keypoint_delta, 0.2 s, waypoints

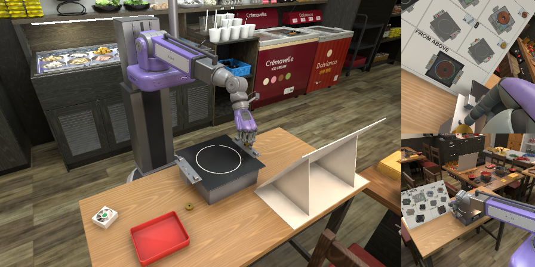R 187 552 793, 1 100 2, 28 2 -96, 17, tips 15 22 122, 15 73 123, 7 36 84, -8 31 77, -18 33 68. Base. Camera 668, 0 54 84, 100 0 0

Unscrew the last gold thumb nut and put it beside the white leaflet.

R501500501518500497478499497t500500500i500500500m500500501r500500501l500500503
